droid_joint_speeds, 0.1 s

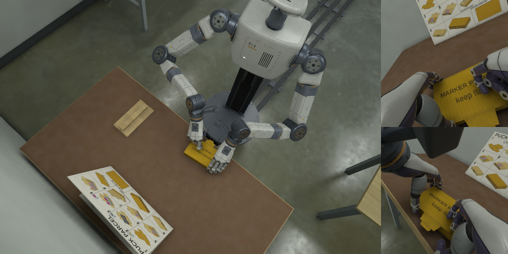R joints 38 40 -57 114 35 -59 57, 510 -57 27, -4 36 -93, 97 22 4, 29, tips 16 17 107, 16 78 108, 6 43 74, -10 40 66, -21 39 60. L joints 33 18 -47 105 11 -82 56, 561 31 25, 6 -17 -98, -100 -3 -6, 96, tips 14 0 126, 22 -112 120, 5 -114 121, -13 -109 120, -28 -107 100. Torso joints 717. Base. Camera 1004 29 1360, -37 -12 -92, -46 88 7

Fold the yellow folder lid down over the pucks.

[-0.10, -0.26, -0.03, 0.02, -0.45, -0.15, 0.29, 0.70, 0.000, 0.000, 0.000, 0.000, 0.000, 0.000, 0.000, 0.000, 0.000, 0.000, 0.000, 0.000, 0.000, 0.000, 0.000, 0.00, 0.00, 0.00, -0.01, 0.00, 0.00, 0.00, 0.14, 0.000, 0.000, 0.000, 0.000, 0.000, 0.000, 0.000, 0.000, 0.000, 0.000, 0.000, 0.000, 0.000, 0.000, 0.000, 0.000, 0.000, 0.000, 0.00]
